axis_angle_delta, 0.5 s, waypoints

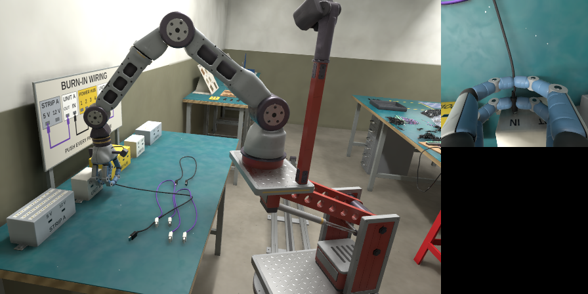R 850 -6 36, -10 3 -99, 41 91 -1, 0, tips 18 -6 132, 18 6 133, -18 9 129, -18 -11 130. Base. Camera 728 1077 570, -23 -91 -34, -97 23 6

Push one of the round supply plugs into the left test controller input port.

position: 0.3 -0.2 0.0; rotation: 0.16 -0.15 0.97 0.3; thumb: 0.0 2.0 -1.7; index: 0.0 -3.0 -2.7; middle: 0.0 -2.4 -1.8; ring: 0.0 2.6 -1.9
base: 0.0 0.0 0.0
